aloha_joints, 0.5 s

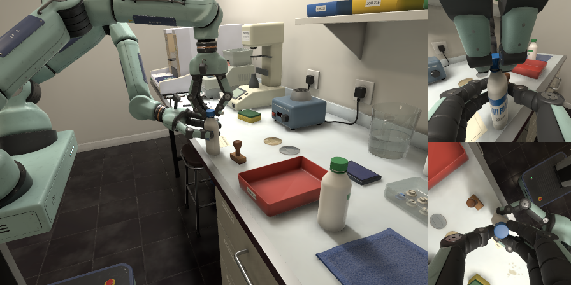R joints -57 73 -85 76 23 99 164, 650 -53 152, 0 0 -100, -85 53 0, 15, tips 0 -20 175, 15 22 177, -15 15 177. L joints 4 51 14 126 -11 -64 82, 645 -58 82, 70 -67 -24, -69 -72 0, 26, tips 0 24 174, 15 -23 177, -15 -26 178. Torso joints 536. Camera 413 -834 401, 27 87 -41, 95 -32 -6
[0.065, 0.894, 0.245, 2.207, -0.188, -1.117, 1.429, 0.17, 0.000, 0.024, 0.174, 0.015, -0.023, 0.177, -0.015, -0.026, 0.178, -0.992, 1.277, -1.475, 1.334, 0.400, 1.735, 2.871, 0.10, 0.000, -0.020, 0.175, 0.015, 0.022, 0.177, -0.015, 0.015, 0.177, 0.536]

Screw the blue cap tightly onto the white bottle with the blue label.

[0.062, 0.894, 0.247, 2.212, -0.163, -1.128, 1.426, 0.12, 0.000, 0.024, 0.175, 0.015, -0.024, 0.177, -0.015, -0.026, 0.179, -0.994, 1.297, -1.505, 1.336, 0.416, 1.760, 2.857, 0.01, 0.000, -0.021, 0.175, 0.015, 0.021, 0.177, -0.015, 0.014, 0.177, 0.537]
